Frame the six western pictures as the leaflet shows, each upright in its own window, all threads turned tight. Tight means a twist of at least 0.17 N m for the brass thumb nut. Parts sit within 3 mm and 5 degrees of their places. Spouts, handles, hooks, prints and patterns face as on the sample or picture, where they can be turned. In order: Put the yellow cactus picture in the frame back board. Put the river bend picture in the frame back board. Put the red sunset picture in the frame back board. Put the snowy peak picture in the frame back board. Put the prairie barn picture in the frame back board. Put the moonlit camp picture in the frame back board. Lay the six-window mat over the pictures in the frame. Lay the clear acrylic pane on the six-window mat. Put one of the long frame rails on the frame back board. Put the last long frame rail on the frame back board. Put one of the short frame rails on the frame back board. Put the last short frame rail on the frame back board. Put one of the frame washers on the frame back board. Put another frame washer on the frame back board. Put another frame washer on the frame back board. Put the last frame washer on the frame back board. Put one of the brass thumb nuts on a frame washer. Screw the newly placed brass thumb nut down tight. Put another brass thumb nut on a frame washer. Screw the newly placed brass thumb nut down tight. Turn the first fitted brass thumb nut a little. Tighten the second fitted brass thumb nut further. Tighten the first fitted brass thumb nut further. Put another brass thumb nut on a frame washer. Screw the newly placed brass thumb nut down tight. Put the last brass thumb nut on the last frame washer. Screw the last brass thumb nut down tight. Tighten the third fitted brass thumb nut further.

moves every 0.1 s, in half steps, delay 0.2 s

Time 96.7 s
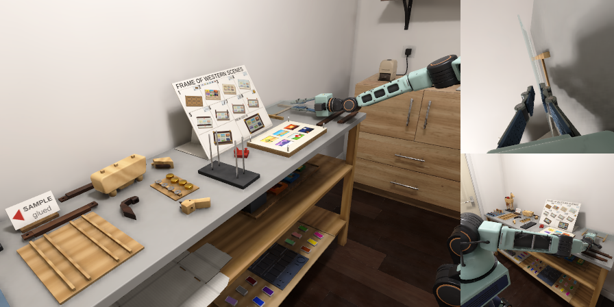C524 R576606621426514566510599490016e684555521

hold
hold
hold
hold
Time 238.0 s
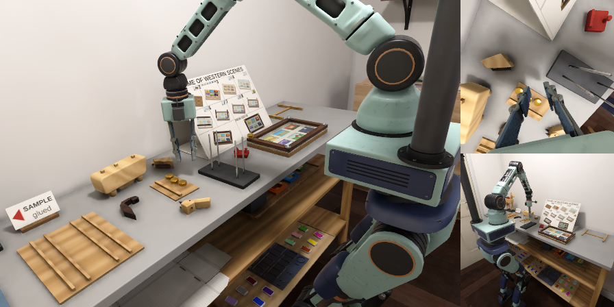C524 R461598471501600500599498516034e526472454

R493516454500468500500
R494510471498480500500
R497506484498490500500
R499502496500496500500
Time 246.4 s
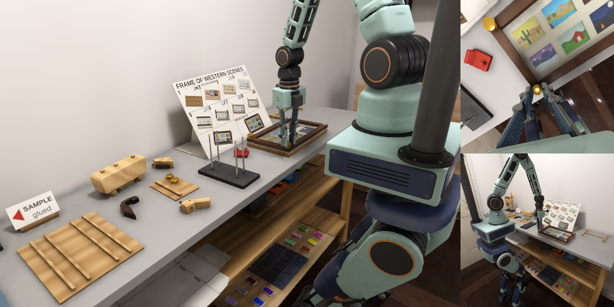C524 R547601500500600499596500529023e568452468

R500502500500616500500
R500502500500618500500
R500502500500618500500
R500502500500618500500
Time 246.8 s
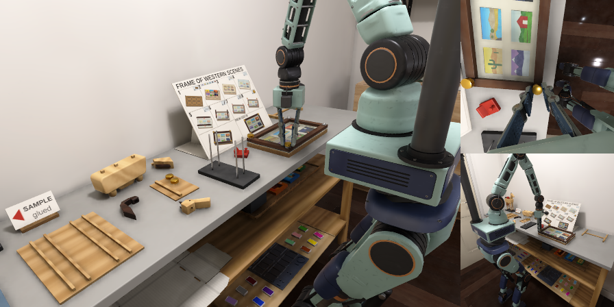C524 R547601500500600499588499453023e563452465

R500502500500618500500
R500502500500616500500
R500502500500604500500
R500502500500582498510
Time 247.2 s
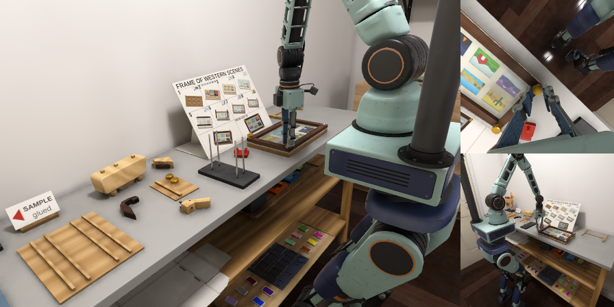C524 R547601500500600499518499402023e556453461

R500502500500516498500
R500502500500446500500
R502500500500404500500e537492521
R500500500500388500500
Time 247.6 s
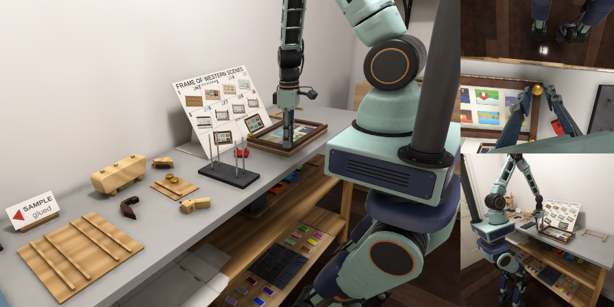C524 R547602499501600499468499405034e551454458

R498500500500382500500
R498500500500382500500
R500500500498384500500
R500500500498382500500
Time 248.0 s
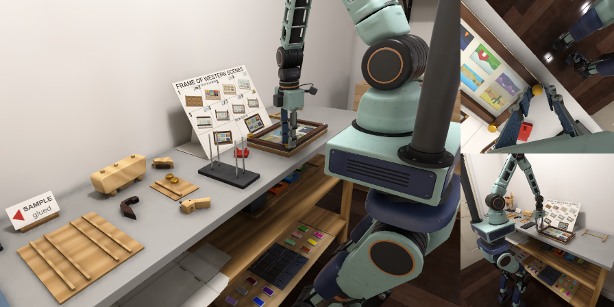C524 R547602500501600499546499411033e558453463

R500500500500380502500
R500500500500382502500
R500500500500382500500
R500500500500384500500
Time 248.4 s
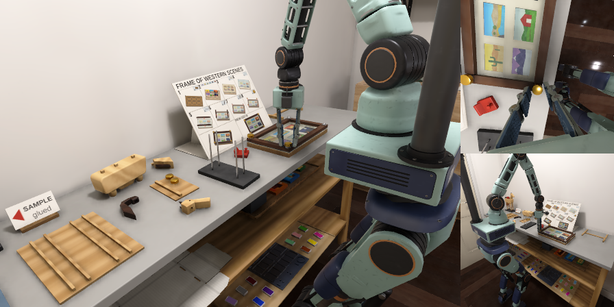C524 R547602499500600499600500491033e567452467

R500500500500384500500
R500500500500384500500
R500500500500384500500
R500500500500382500500
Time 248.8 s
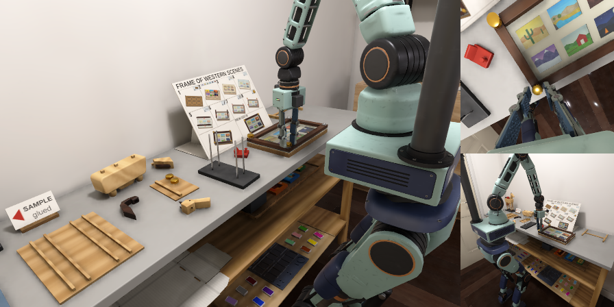C524 R547602500500600499577500564034e572453470

R502500500500382500500
R500500500500382500500
R500500500500384500500e541514525
R500500500500384500500
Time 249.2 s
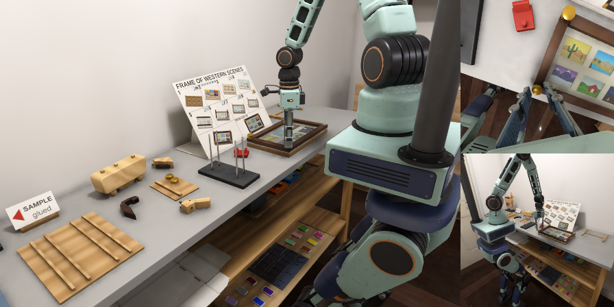C524 R547602500500600499498501600033e579454474

R502502500500384500500
R500502500500384500500
R500500500500384500500
R500500500500386500500
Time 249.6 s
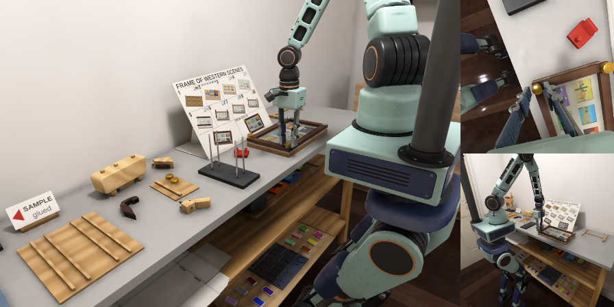C524 R547602500500600499414500552033e590458480

R500500500500396500500
R500500500500418500466
R500500500500484500500
R500502500500556500500
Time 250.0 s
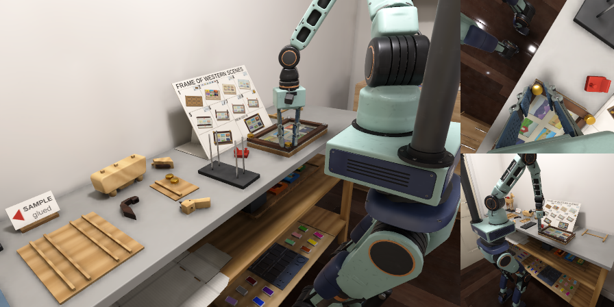C524 R547601500500600500404500473033e597461484

R500500500500598500500e473486485
R500500500500614500500
R500500500500618500500
R500500500500616500500
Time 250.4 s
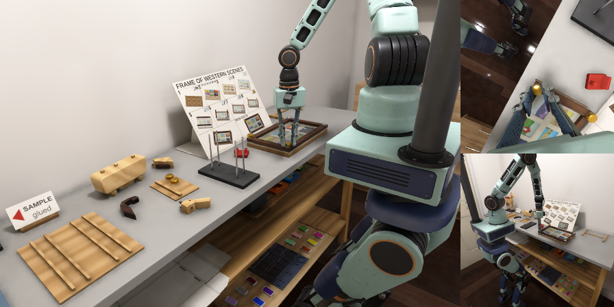C524 R547602500500600499400500505023e594459482

R500500500500618500500
R500500500500620500500
R500500500500618498500
R500500500500616498500
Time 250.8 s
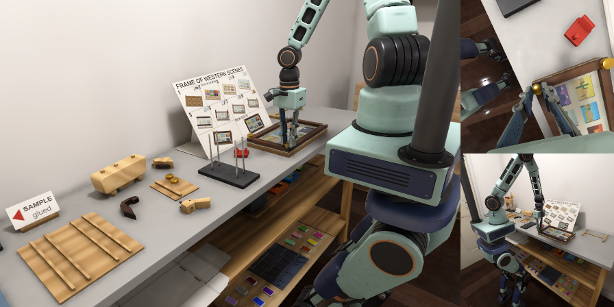C524 R547602500500600499451501587023e583455476

R500500500500616500500
R500500500500618500500
R500500500500618500500
R500500500500618498500
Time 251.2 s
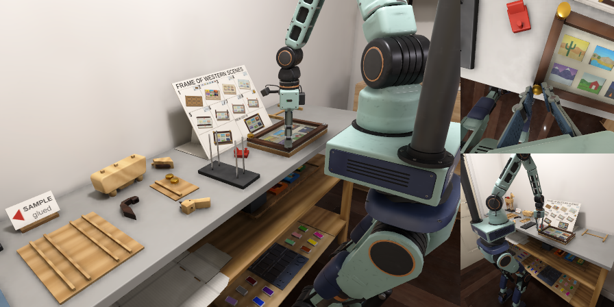C524 R547602500500600499526501597023e577454473

R500500500500620498500
R500500500500618500500
R500500500500616500500
R500500500500616500500
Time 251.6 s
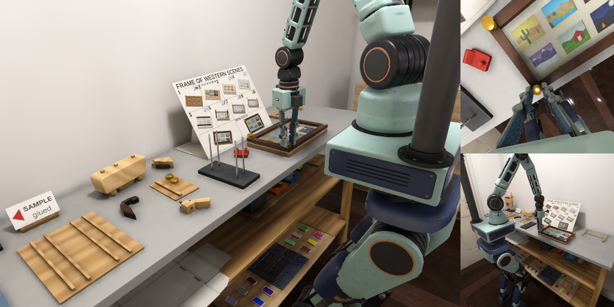C524 R547602500501600499592500538023e569453469

R500500500500616500500
R500500500500618500500e473502485
R500500500500616498500
R500500500500618498500
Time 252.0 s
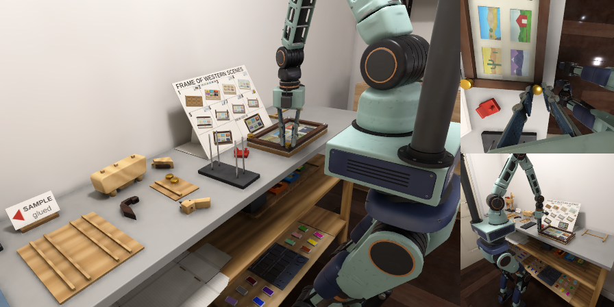C524 R547602500500600499588499453023e563453465

R500500500500616498500
R500500500500616500500
R500500500500606500500
R500500500500588498500
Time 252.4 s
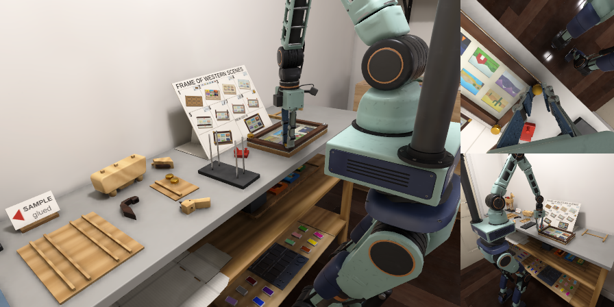C524 R547602500500600499518499402023e556453461

R500500500500552498500
hold
hold
R500500500500462500510e518496511
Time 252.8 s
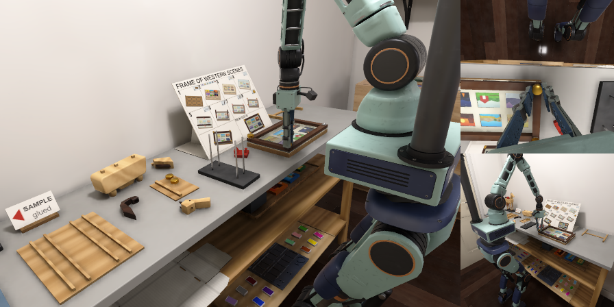C524 R547602500500600499456499410023e550455458

R500500500500422500500
R500500500500398500500
R500500498500386500500
R500500500500382502500
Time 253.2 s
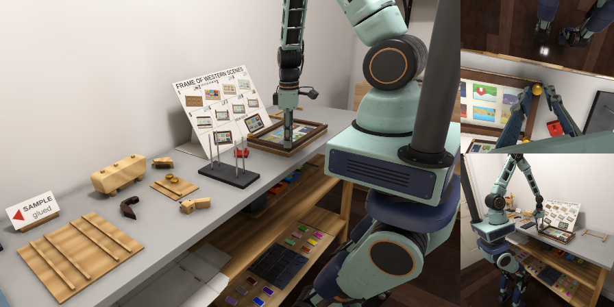C524 R547602500501600499482499402033e553454460

R500500500500382502500
R500500500500384500500
R500500500500382500500
R500500502500384500500
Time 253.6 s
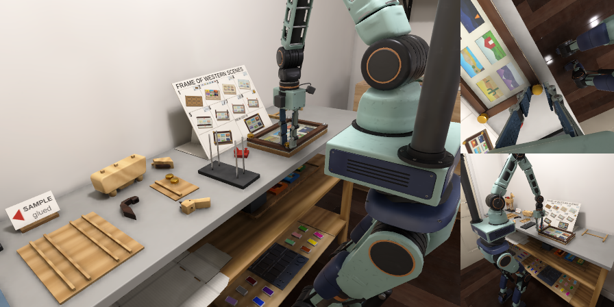C524 R547602499500600499572499431033e561453465

R500500500500384500500
R500500500500382500500
R500500500500382500500
R502500500498384500500
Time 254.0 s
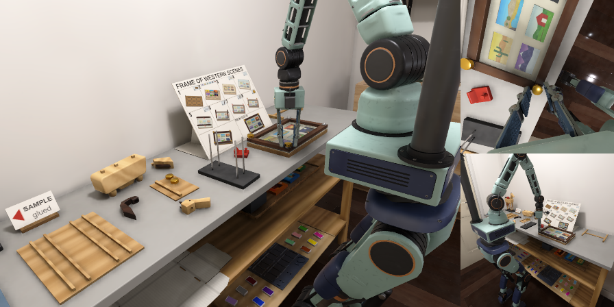C524 R547602500501600499600499502033e566452467

R502500500498382500500e541506523
R500500500500384500500
R500500500500382500500
R500500500500384500500
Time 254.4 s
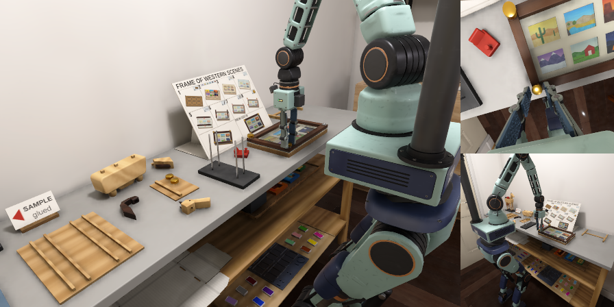C524 R547602500500600499561501579034e574453472

R500500500500384500500
R500500500500382500500
R500502500500384500500e544514526
R500502500498384500500
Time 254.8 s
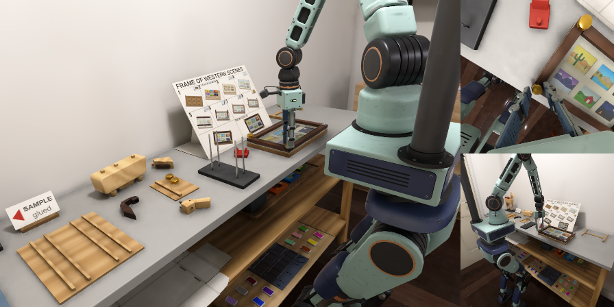C524 R547602500501600499465501594033e583455476

R500500500498384500500
R500500500500384502500
R500500500500384502500
R500500500500392500500
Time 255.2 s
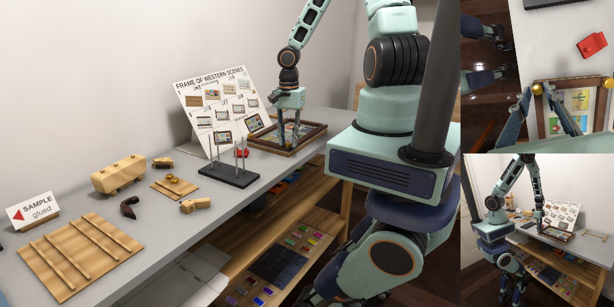C524 R547602500501600499409501543034e590458481

R500500500500416500466
R500500500500486500500
R500500500500556500500
R498500498500596500500
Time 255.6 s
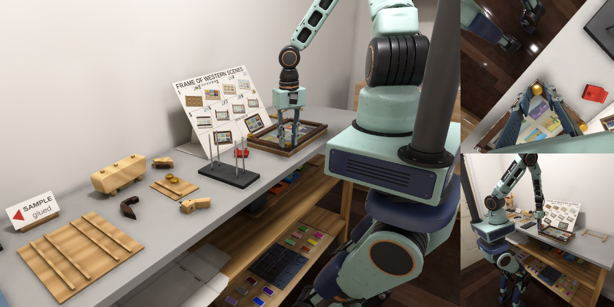C524 R547602500500600499406500467033e598462485

R500500500500614500500
R500500500500618500500
R500500500500620500500
R500500500500620500500
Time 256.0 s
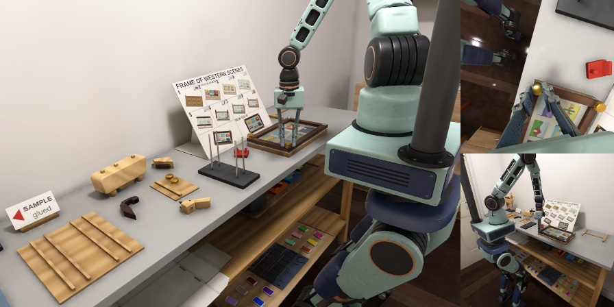C524 R547602500500600499407500537024e589457480

R500500500500616498500e466490482
R500500500500618498500
R500500500500618498500
R500500500500616500500
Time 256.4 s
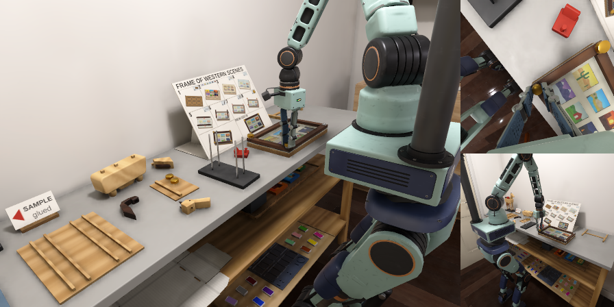C524 R547602500500600499472501596024e581455476

R500500500500618500500
R500500500500618500500
R500500500500618500500
R500500500500620500500
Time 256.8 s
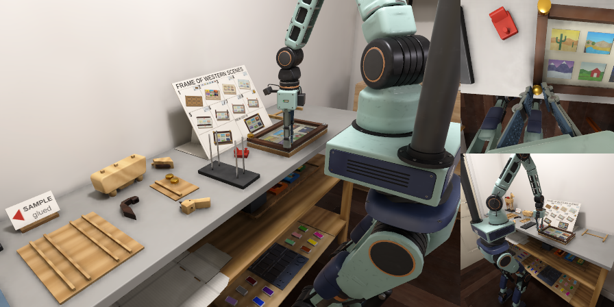C524 R547602500500600499547501588024e575453472

R500500500500618500500
R500500500498616500500
R500500500498616500500
R500500500500618498500
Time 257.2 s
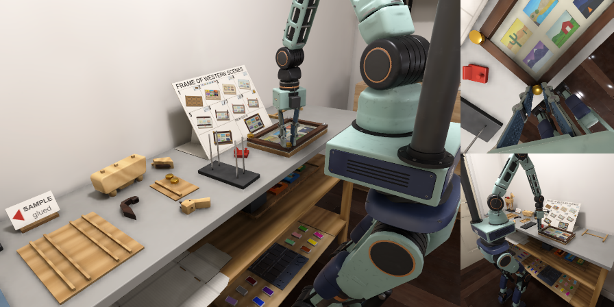C524 R547602500500600499598500518024e568453468

R500500498500618498500
R500500498500616498500
R500500498500618498500e471502485
R500500500500616498500
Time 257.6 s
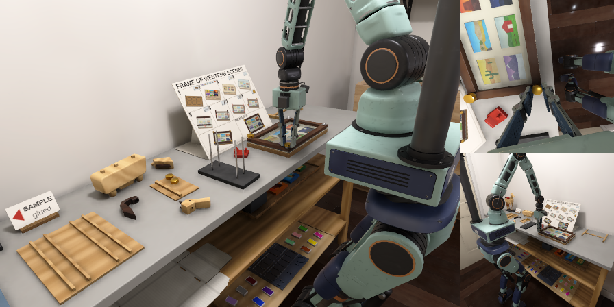C524 R547602500500600499576499435024e561453465

R500500500500616500500
R500500500500604500500
R500500500500582500510
R500500500500514500509
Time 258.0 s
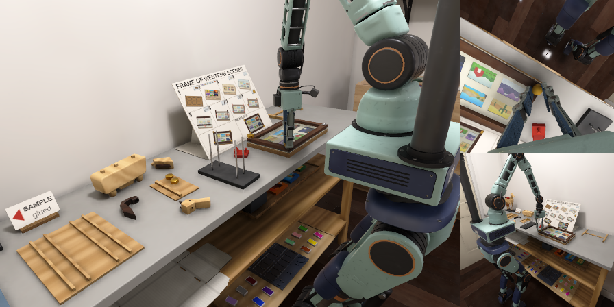C524 R547602500500600499486499401024e553454460

R500500498500444500500
R500500500500404500500
R500500500500386500500
R500500500500382500500
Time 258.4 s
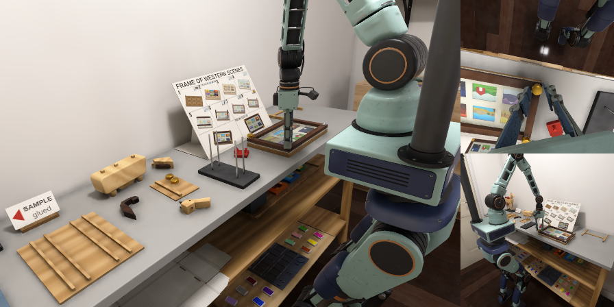C524 R547602499500600499482499402033e553454460

R500500500500382500500
R500500500500382500500
R500500502500384500500
R500500502500384500500
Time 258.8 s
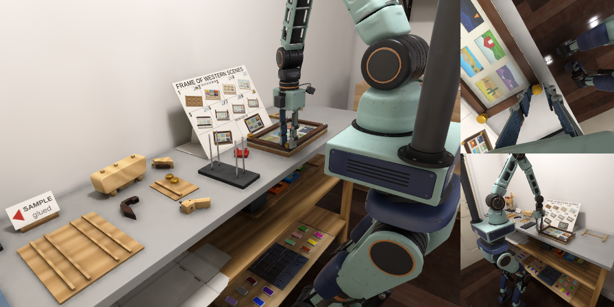C524 R547602499501600499564499424033e560453464

R500500500500382500500
R500500500500382500500
R500500500498382500500
R500500500498384500500e541504523
